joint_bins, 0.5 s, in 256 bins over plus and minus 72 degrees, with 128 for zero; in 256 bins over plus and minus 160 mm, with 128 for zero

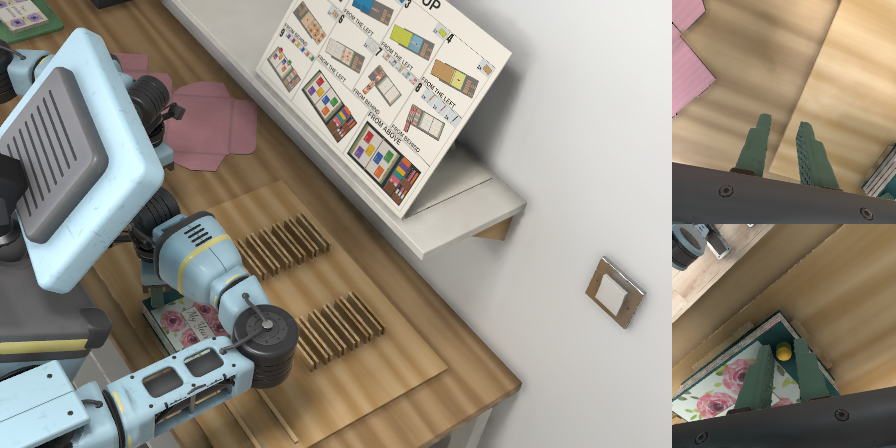R joints 119 6 -88 106 -92 93 -56, 388 54 64, 1 0 -100, 41 91 1, 21. L joints 123 55 -84 112 94 -97 -115, 479 265 111, 0 1 -100, 13 -99 -1, 26. Torso joints 341. Base. Camera -64 -922 1380, 45 53 -72, 82 -57 10

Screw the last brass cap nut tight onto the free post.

128 128 128 128 128 127 22 48 128 128 128 128 128 128 128 60 128 128 128 128
